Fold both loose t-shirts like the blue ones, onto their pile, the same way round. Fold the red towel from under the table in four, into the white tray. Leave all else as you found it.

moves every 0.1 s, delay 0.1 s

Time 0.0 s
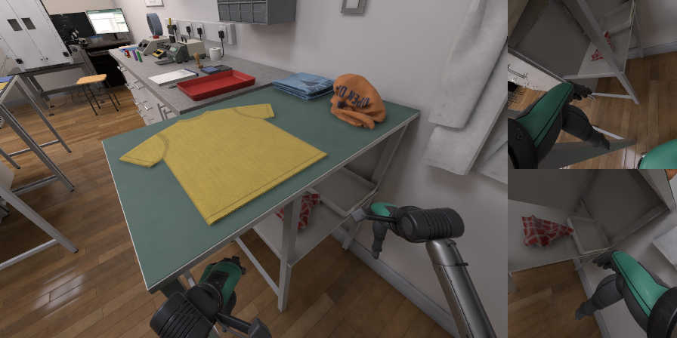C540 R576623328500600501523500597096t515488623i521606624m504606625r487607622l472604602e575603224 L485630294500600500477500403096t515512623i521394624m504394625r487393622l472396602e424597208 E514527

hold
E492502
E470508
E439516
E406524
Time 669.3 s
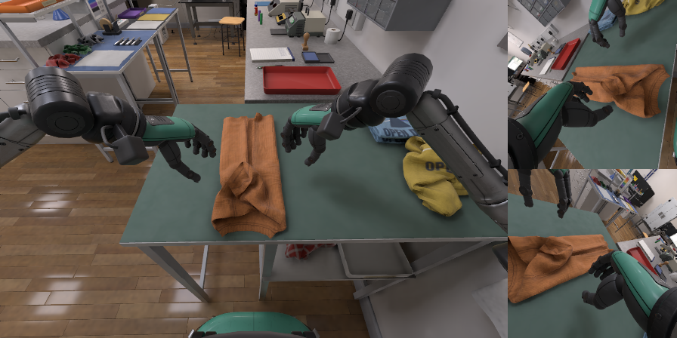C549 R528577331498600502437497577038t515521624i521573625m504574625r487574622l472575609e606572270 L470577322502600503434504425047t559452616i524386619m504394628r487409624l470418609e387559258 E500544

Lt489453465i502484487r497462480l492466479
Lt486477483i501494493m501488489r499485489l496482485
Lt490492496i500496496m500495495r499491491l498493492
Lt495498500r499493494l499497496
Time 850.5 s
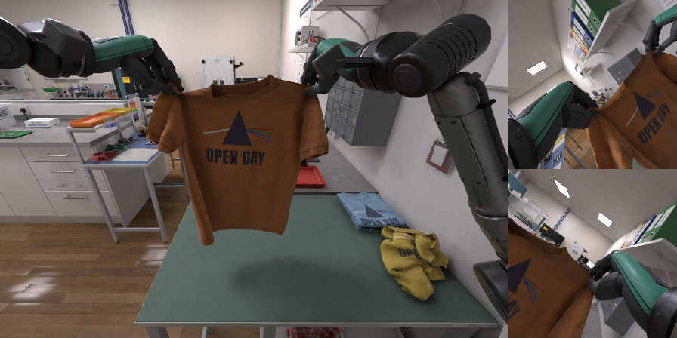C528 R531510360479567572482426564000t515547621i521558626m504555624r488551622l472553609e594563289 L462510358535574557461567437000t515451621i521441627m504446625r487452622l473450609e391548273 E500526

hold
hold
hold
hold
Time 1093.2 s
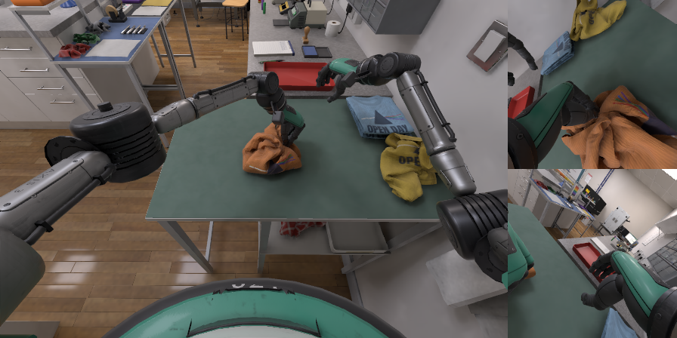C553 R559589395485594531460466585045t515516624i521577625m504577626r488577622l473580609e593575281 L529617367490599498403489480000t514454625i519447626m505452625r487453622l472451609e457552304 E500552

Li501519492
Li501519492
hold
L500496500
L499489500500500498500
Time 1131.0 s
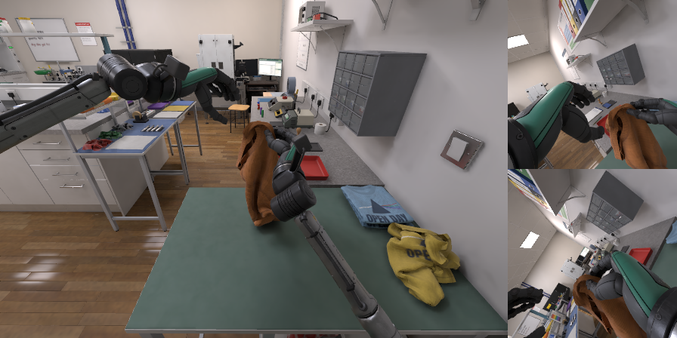C531 R514545374440487579579500561000t517545622i521559626m505557625r488552622l473555609e568599268 L486530374555575538472559424055t515488624i521419625m504419625r488418621l472416609e396538281 E500530

R503485499499498499500e508493509 L487504496492495486500
R503486499498498499500 L487504496492494486500
R503486499498498499500 L486504496493494486500
R503486499499498498500 L487505495493495486500
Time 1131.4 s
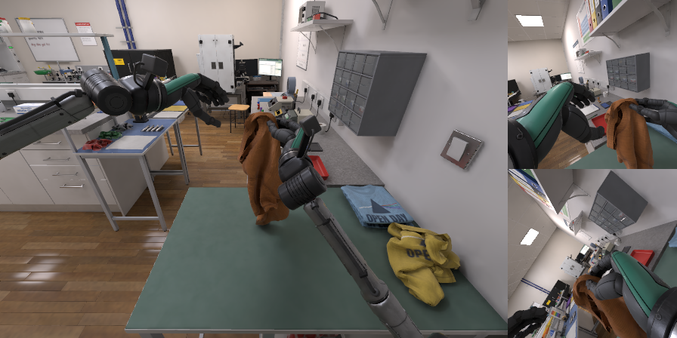C531 R515539374437489577578500563000t517545622i521559626m505557625r488552622l473555609e571596272 L481532372567565535491554416055t515488624i521419625m504418625r488418621l472416609e391541275 E500530

R503485499499498498500 L487504495492495486500
R503486499498498499500 L487504496492495486500
R503486499 L487504496493495486500
R503486499499498499500 L487504496493495486500
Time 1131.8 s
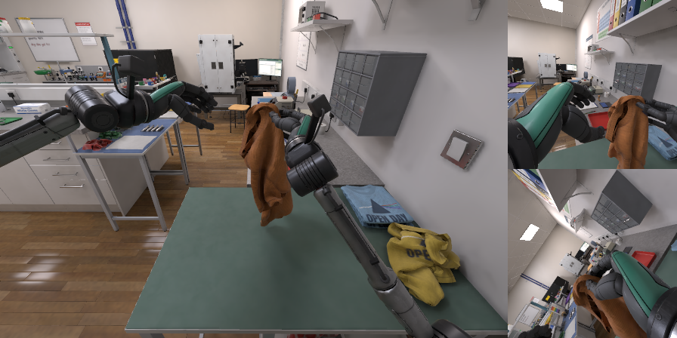C531 R516533374435492576576500565000t516545622i521559626m505557625r488552622l473555609e572594275 L475533370577554534509544411055t515488624i521419625m504418625r488418621l472416609e388544270 E500530

R503486499499498498500e508490509 L487505496492495485500
R504486499499498499500 L487505495492494486500
R503486499498498499500 L488504495493494486500
R503486500498498499500 L488504495493495486500
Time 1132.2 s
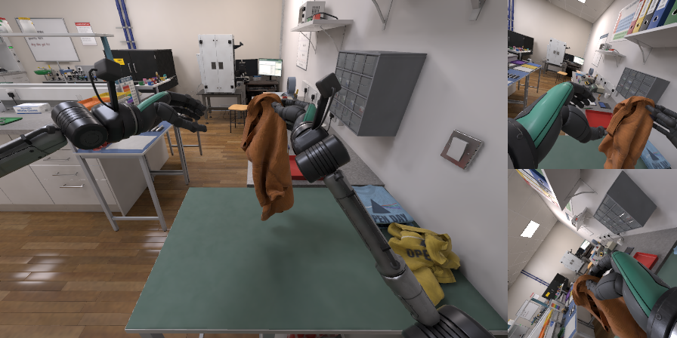C531 R517527373433495574574500567000t516545622i521559626m505557625r488552622l473555609e575590279 L470535368585540536525530408055t515488624i521419625m504418625r488418621l472416609e385547264 E500530

R503486500499498499500 L487505495492495486500
R503486499499498499500 L487505496492495485500
R503486499498498498500 L488504495493495485500
R503486499 L488504495493495486500
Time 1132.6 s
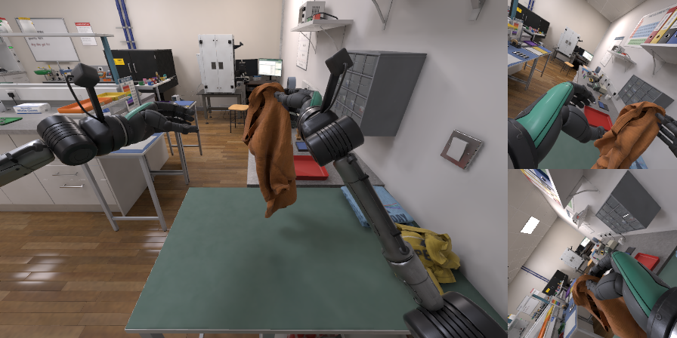C531 R518522373431497572572500569000t516545622i521559626m505557625r488552622l473555609e576587282 L465536367589526538535515408055t515488624i521419625m504418625r488418621l472416609e383549260 E500530

R503487499499499499500 L488504496493495487500e495499488
R502491499 L493503497495497492500
hold
hold
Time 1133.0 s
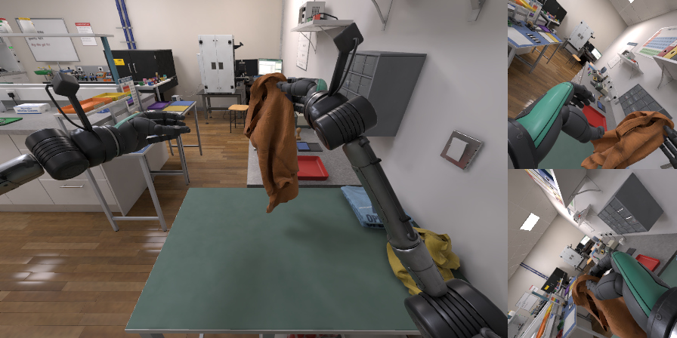C531 R519517373429500571571500571000t516545622i521559626m505557625r488552622l473555609e576584284 L460538365589514542543500410055t515488624i521419625m504418625r488418621l472416609e381549255 E500530

L501499500500500500500
hold
R500500500500499500500
hold
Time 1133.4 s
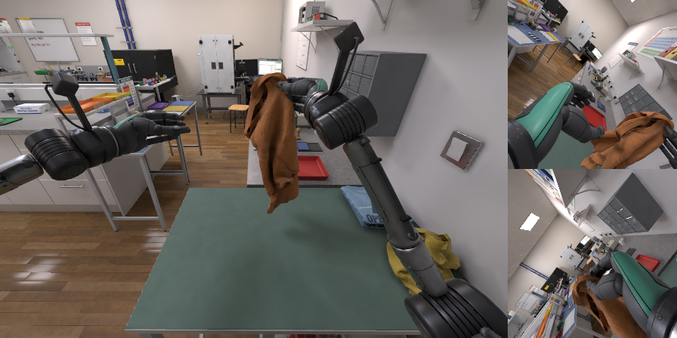C531 R519517373430500571571500570000t516545622i521559626m505557625r488552622l473555609e576584284 L461538365589514542543500410055t515488624i521419625m504418625r488418621l472416609e381549255 E500530

R500499499500500500500
hold
L500500500
R500500500
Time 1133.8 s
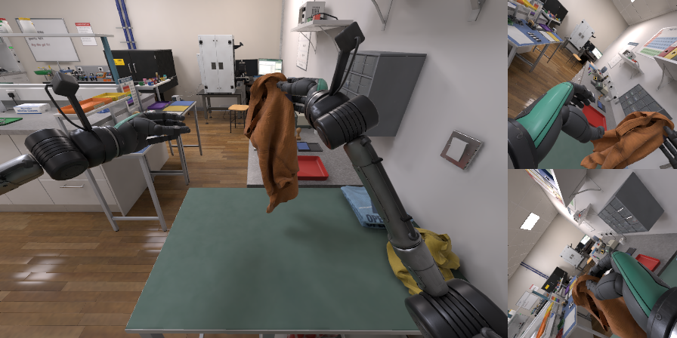C531 R519517373429500570570500571000t516545622i521559626m505557625r488552622l473555609e576584284 L461538365589514542543500410055t515488624i521419625m504418625r488418621l472416609e381549255 E500530

hold
hold
hold
hold
hold
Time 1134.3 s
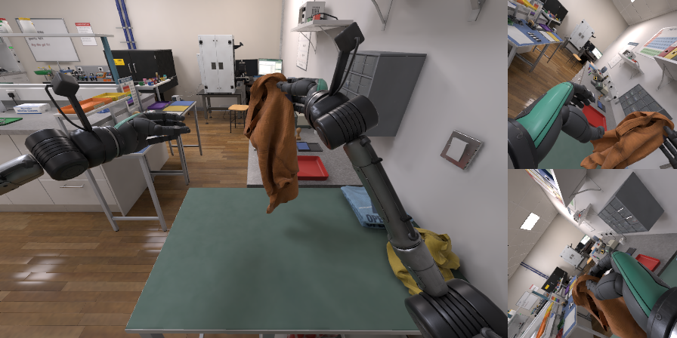C531 R519518373429500570570500571000t516545622i521559626m505557625r488552622l473555609e576584284 L461538365589514542543500410055t515488624i521419625m504418625r488418621l472416609e381549255 E500530

hold
L517507493500495500500t500496500i500503500m500503500r500503500l500503500
L533513485501491499500t500494500i500502500m500501500
L539514483501489498500t500497500m500501500r500502500l500502500
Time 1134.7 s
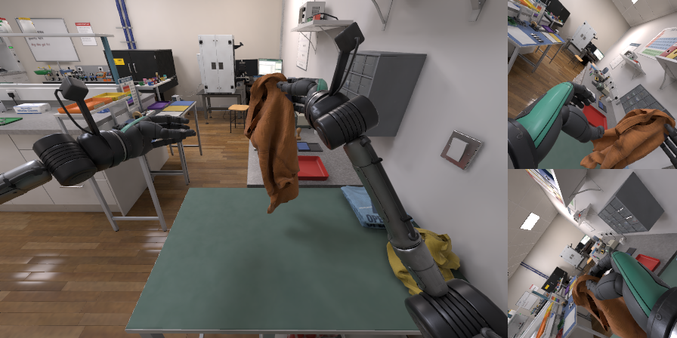C531 R519518373429500570570500571000t516545622i521559626m505557625r488552622l473555609e577584284 L466540363587514546547500412052t515487624i521420625m504420625r488419621l472417609e382551256 E500530

L539514483501489499500t500496500i500502500m500501500r500501500l500501500
L539514483501489499500t501492499i500505500m500503500e527536522
L539514483501489499500t500501500i500501500m500501500e533535523
L539515483501489499500e539535523
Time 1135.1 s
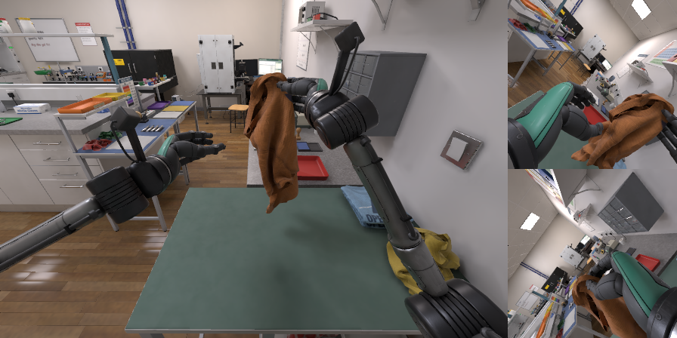C531 R519517373429500571571500571000t516545622i521559626m505557625r488552622l473555609e576583284 L482546357579512560561500421042t515480624i521424625m504422625r488421621l472419609e391567264 E500530

L537514485501490499500e541532521
Re503498501 L529509496501493499500e534521518
L521504509
L517502515
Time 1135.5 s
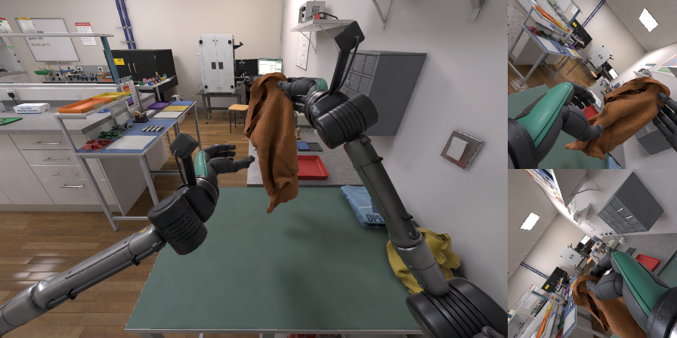C531 R519517373429500571571500571000t516545622i521559626m505557625r488552622l473555609e577583285 L496551354571510570570500429048t515484624i521422625m504421625r488421621l472419609e407580273 E500530

L514502515
L509501509
hold
hold
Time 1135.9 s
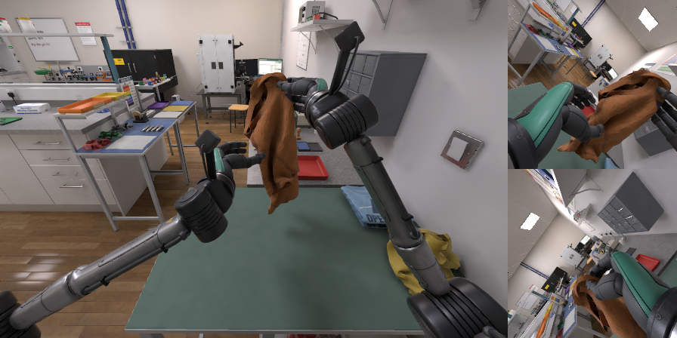C532 R519517373429500571571500571000t516545622i521559626m505557625r488552622l473555609e577583284 L501552359571510570570500429048t515484624i521422625m504421625r488421621l472419609e414581277 E500530

hold
hold
hold
hold
hold
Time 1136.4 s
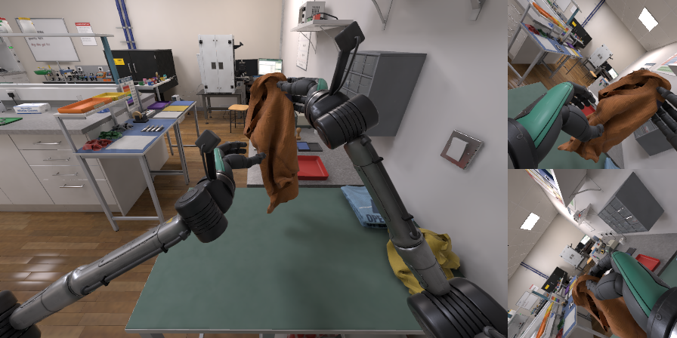C531 R519517373429500570570500571000t516545622i521559626m505557625r488552622l473555609e577583285 L501552359571510570570500429048t515484624i521422625m504421625r488421621l472419609e414581277 E500530

hold
hold
hold
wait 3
L503500504t500499500r500501500l500501500
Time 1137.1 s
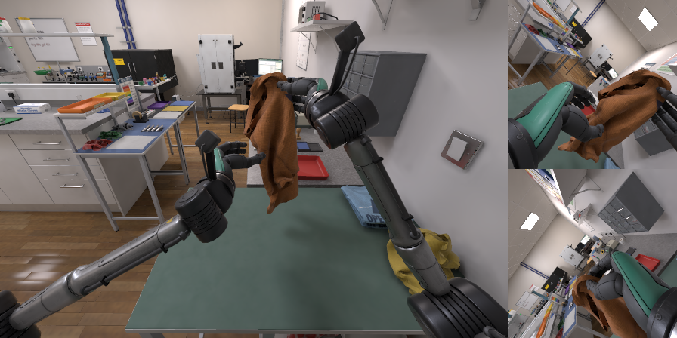C531 R519517373429500570570500571000t516545622i521559626m505557625r488552622l473555609e577583285 L501552359571510570570500429048t515484624i521422625m504421625r488421621l472419609e414581277 E500530

L507501508t500495500i500502500m500501500
L509502509t500499500i500501500r500501500
L509502510t500497500i500502500
L508501510t500502500i500499500
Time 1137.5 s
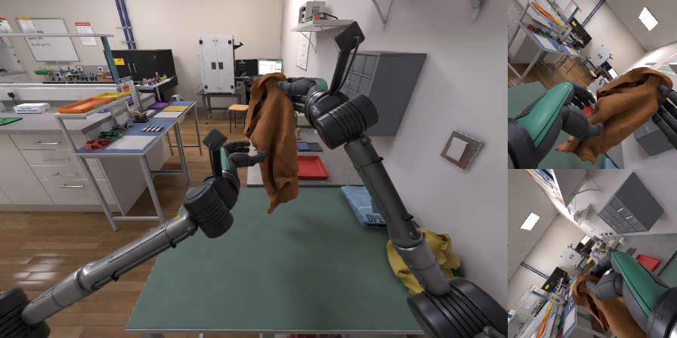C531 R519517373429500571571500571000t516545622i521559626m505557625r488552622l473555609e577583285 L504553362571510570570500429044t515482624i521423625m504422625r488422621l472420609e418582279 E500530

L507501509e506496507
L505500505i500499500e503496505
Le501499501
hold
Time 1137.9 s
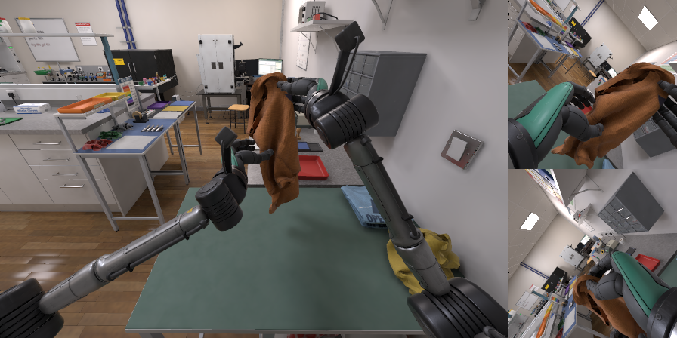C531 R519517373429500571571500571000t516545622i521559626m505557625r488552622l473555609e577583285 L506553365571510570570500429046t515483624i521423625m504422625r488422621l472420609e420581281 E500530

hold
hold
hold
Lt500497500i500503500m500503500r500503500l500503500
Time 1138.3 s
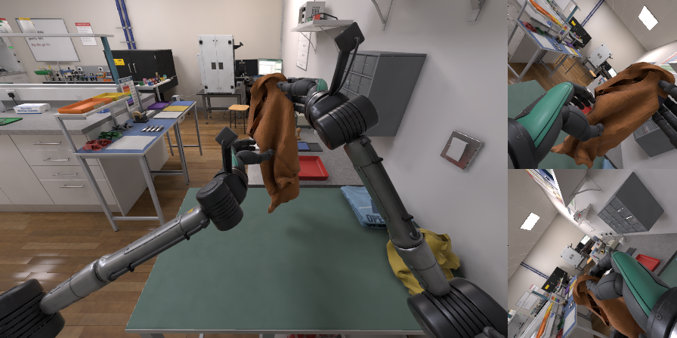C531 R519518373429500570570500571000t516545622i521559626m505557625r488552622l473555609e577583285 L507553365571510570570500429046t515484624i521423625m504422625r488422621l472420609e420581281 E500530

Li500501500m500501500r500506500l500505500
Lt501489499i500505500m500502500l500505500
Lt500498500i500501500r500503500
Lt501493499i500504500m500503500r500503500l500504500
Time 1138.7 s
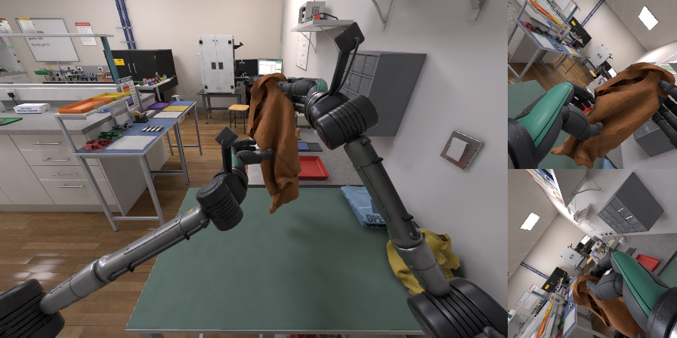C531 R519518373429500570570500571000t516545622i521559626m505557625r488552622l473555609e577583284 L506553365571510570570500429040t515479624i521425625m504424625r488427621l472424609e420581281 E500530

Lt500502500i500502500r500501500l500501500
Lt500499500i500501500m500501500r500503500l500503500
Lt500493499i500504500m500502500r500503500
Lt501485497i500507499m500503499
Lt502478494i500512498m500506499l500502500
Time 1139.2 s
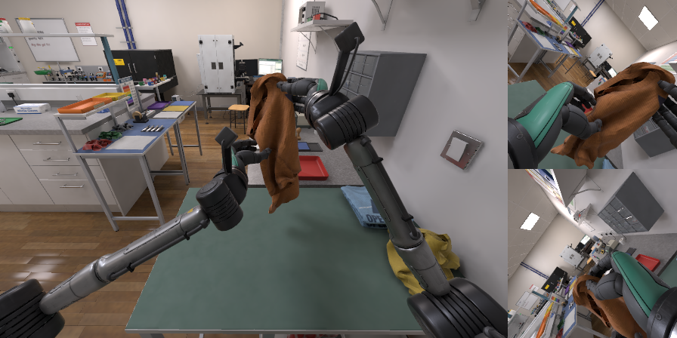C531 R519518373429500570570500571000t516545622i521559626m505557625r488552622l473555609e577583284 L506553365571510570570500429029t516472623i521430625m504427625r488431621l472429609e420581281 E500530

Lt502482494i499511497m500507498r500503500l500503500
Lt501488496i499509498m500506499r500504500l500504500
Lt500494498m500505499r500505500l500505500
Lt500494499i500506499m500504500
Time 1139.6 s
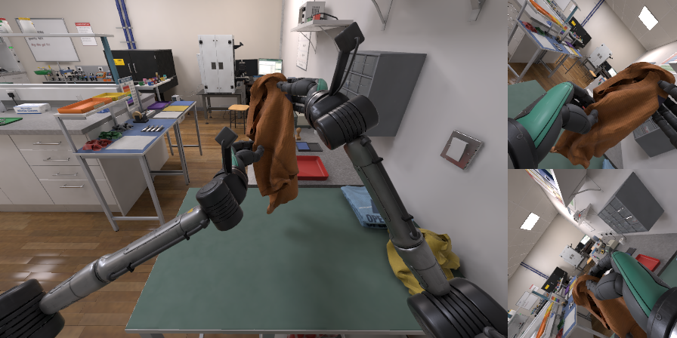C531 R519518373429500570570500571000t516545622i521559626m505557625r488552622l473555609e577583284 L506553365571510570570500429002t517455619i520440623m504435623r488435621l472432609e420581281 E500530

Lt500493498i500507498m500504500r500503500l500504500
Lt501492497i500508498m500504500r500503500l500503500
Lt501491496i500509497r500503500l500503500
Li500510497m500503499r500503500l500503500
Lt500490496m500503499
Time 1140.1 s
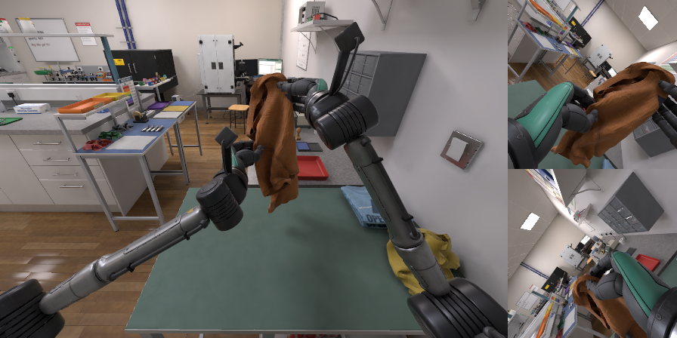C531 R519518373429500570570500571000t516545622i521559626m505557625r488552622l473555609e577583284 L506553365571510570570500429000t517454619i521440624m504439623r488439621l472437609e420581281 E500530

Li500511497r500502500
Lt500489496l500501500
Lm500504499l500501500
Lt500488495i499512496r500502500l500502500
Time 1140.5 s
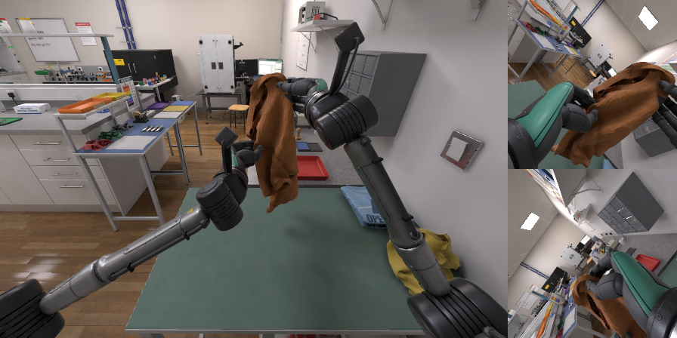C531 R519518373429500570570500571000t516545622i521559626m505557625r488552622l473555609e577583284 L506553365571510570570500429000t517454620i521440625m504440624r488442621l472440609e420581281 E500530

hold
Li499513496m501505499l500502500
Lr500501500
Lt501487494
Li499514495m500505498r500501500l500501500
Lt501486494
Lr500501500
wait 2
R501499500 L495491501502502507500m500505498r500501500l500501500
R502499500 L490482502504505514500
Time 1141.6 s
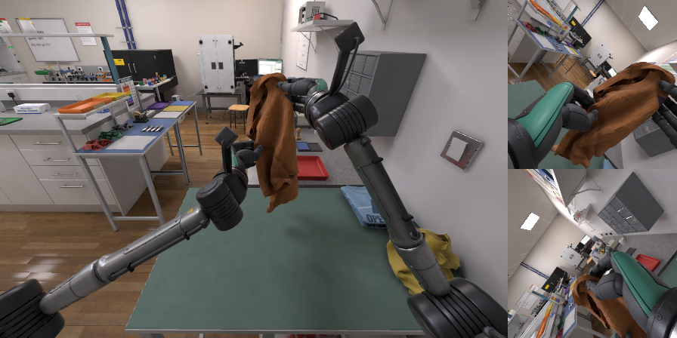C531 R519517373429500570570500571000t516545622i521559626m505557625r488552622l473555609e577583284 L506552365571512569569503428000t517454621i521440625m504441624r488445621l472443609e418580282 E500530

R503499500 L488479502505506516500t501485493
R503499499 L488480502505505516500
R503499499 L489479502505505516500
R503500500 L490479502505505516500i499515495e482475502
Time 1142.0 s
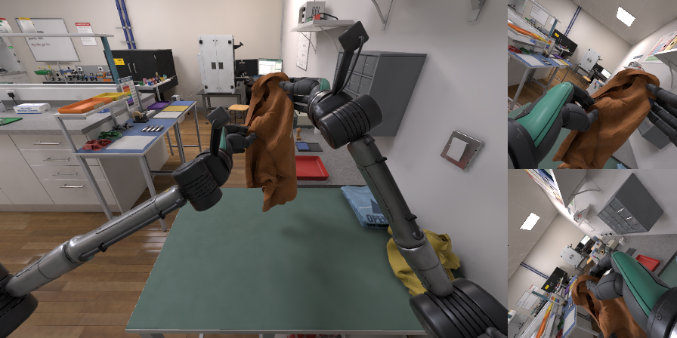C531 R521517373429500571571500571000t516545622i521559626m505557625r488552622l473555609e578583284 L501543366572525565560525424000t517454621i521440625m504442624r488446621l472444609e410570283 E500530

R503500500 L490479502505505515500e482474501
R502499499 L489479502505505515500
R502499499 L489479502505505516500m501506498
R502499500 L489479502505505516500r500501500
